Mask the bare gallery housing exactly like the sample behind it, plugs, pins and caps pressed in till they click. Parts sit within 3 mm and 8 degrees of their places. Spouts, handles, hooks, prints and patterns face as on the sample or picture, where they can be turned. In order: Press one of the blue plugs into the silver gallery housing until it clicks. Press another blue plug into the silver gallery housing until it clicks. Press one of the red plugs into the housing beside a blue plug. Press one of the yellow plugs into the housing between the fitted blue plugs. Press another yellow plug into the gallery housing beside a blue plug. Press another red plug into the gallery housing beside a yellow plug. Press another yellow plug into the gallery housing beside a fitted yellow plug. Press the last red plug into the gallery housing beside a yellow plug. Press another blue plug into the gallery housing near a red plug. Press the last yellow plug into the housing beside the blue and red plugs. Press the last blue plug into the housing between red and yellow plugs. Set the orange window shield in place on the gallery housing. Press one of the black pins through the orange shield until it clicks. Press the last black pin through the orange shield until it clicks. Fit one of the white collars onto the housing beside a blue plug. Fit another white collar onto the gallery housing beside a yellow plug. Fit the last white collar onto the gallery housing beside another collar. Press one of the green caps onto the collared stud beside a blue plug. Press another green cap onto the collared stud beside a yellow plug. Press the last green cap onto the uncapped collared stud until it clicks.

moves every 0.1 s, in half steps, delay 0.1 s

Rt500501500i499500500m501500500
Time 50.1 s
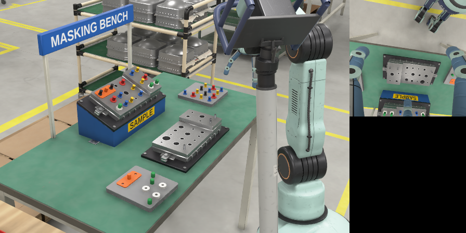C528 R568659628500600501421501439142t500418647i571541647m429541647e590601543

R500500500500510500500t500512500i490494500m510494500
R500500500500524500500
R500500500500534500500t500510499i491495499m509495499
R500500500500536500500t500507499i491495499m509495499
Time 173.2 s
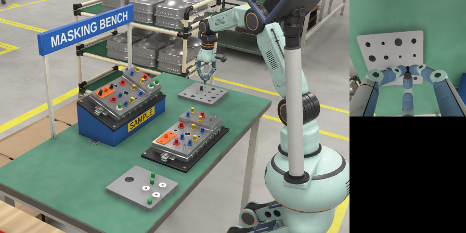C528 R540708742500600501410500457007t500488646i510505646m490506646e584618672

R464468405499490499500
R461484403500490500500
R463494401499490501500
R461498397497490500500
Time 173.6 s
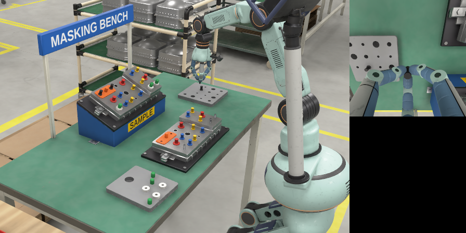C528 R532704723500600501413501451007t500489646i510505646m490506646e586613662

R461500400497490500500
R461502400500488500500
R463502398500488500500
R461500400497490500500
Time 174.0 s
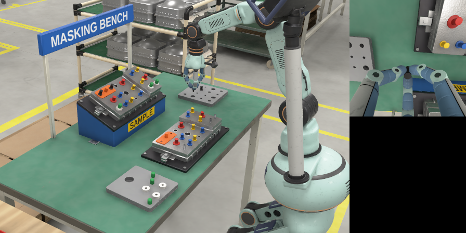C528 R523704697500600501418501443007t500488646i510505646m490506646e589608651

R461500400497490500500
R461500397497488500500
R461500397499488501500
R461500400499490501500
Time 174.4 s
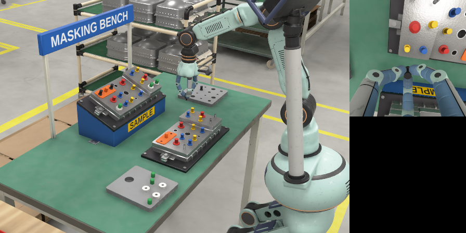C528 R515704678500600501422501437007t500488646i510505646m490506646e589607647

R460502398500490500500
R461506400499490499500
R463514401497492500500
R463522404499492501500
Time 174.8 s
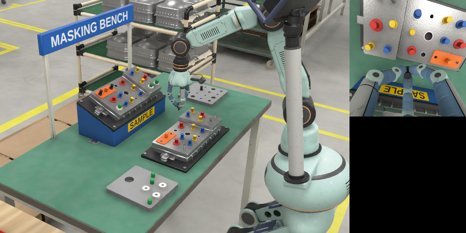C528 R506705655501600501427501431007t500489646i510505646m490506646e586608643

R470534419499494501500i489495494m509494495
R477546438499494501500
R486546463
R493534484
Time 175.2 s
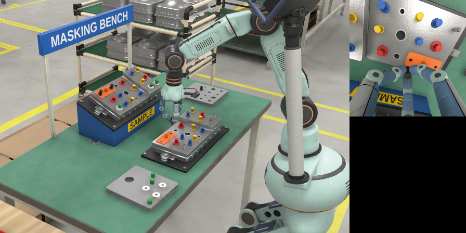C528 R500713638500600501431501428008t500489646i510505646m490506646e578611640

R499518499
hold
R500500500
hold
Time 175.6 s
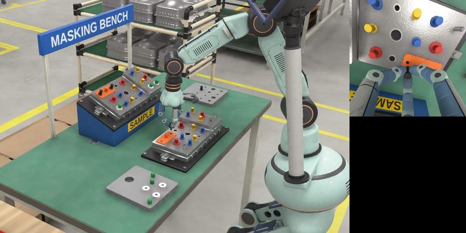C528 R499716638500600500431500428008t500489646i510505646m489506646e576612639

R500500500t500509495i486493492m512493493
R501506501499498499500t500515492i480490487m518489488
R501512501500498497500t500516491i479489486m520488487
R500516503501500499500
R500516500
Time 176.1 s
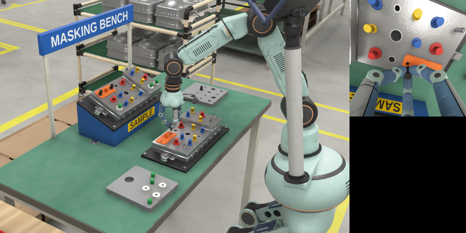C528 R500718638501600500431501427006t500489646i510505646m490506646e575613639

R500518500
R501518501
R501512501
R500504500
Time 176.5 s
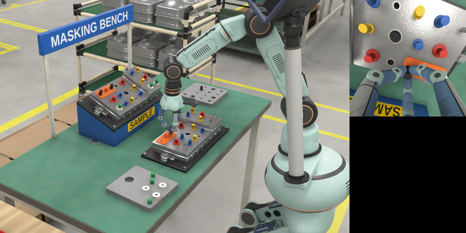C528 R500722638501600501431501427006t500489646i510505646m490506646e573613639

hold
hold
R500510500
R500518500
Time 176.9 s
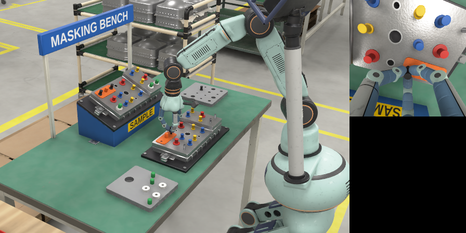C528 R500722638500600501431501427006t500489646i510505646m490506646e573614639

R500522500
R500522500
R500526500
R500530500
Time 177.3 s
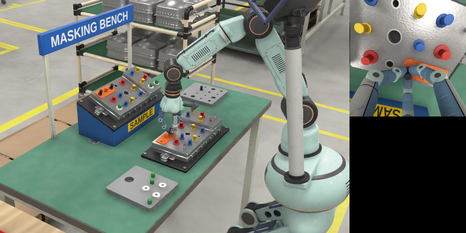C528 R500724638500600501431500427006t500490645i509505646m490506646e572614639

R500528500
hold
R500516500
R500508500
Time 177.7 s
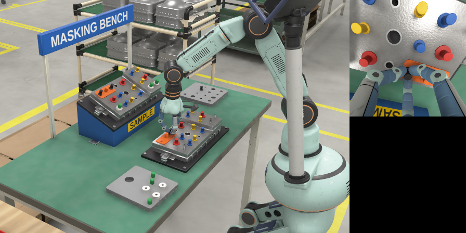C528 R500725638500600501431500427006t500490645i509505646m490506645e572614639

R500502500
R500498500
R500498500t500515492i480488486m520488486
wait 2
Rt500508496i489494494m511494494
Rt500500499i499500500m501500500
Rt500498500i502501500m498501500
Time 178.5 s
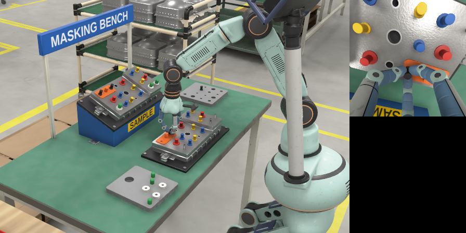C528 R500724638501600501431501427008t500488646i510506646m489506646e572614639

Rt500496500i503502500m497502500
Rt500495500i505503499m496503499
Rt500495500i505503500m496503500
Ri503502500m497502500
